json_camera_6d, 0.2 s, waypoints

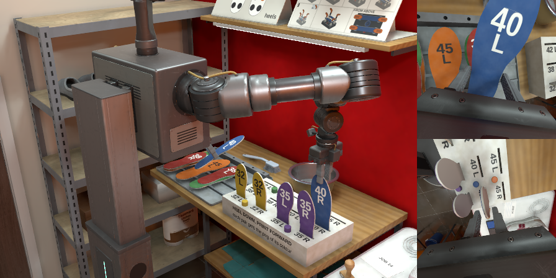R 379 128 1529, 3 92 39, 80 -26 54, 26. L 18 64 2040, 51 79 33, 28 21 -94, 68. Base. Camera 1722, -4 -92 -39
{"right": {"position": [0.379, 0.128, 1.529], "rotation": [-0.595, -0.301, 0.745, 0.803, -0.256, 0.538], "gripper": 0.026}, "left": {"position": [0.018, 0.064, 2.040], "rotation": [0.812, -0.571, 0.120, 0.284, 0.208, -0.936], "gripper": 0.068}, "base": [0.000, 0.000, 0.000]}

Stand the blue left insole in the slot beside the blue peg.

{"right": {"position": [0.371, 0.098, 1.529], "rotation": [-0.574, -0.307, 0.759, 0.819, -0.240, 0.522], "gripper": 0.032}, "left": {"position": [0.032, 0.056, 2.016], "rotation": [0.767, -0.642, -0.008, 0.170, 0.215, -0.962], "gripper": 0.060}, "base": [0.000, 0.000, 0.000]}
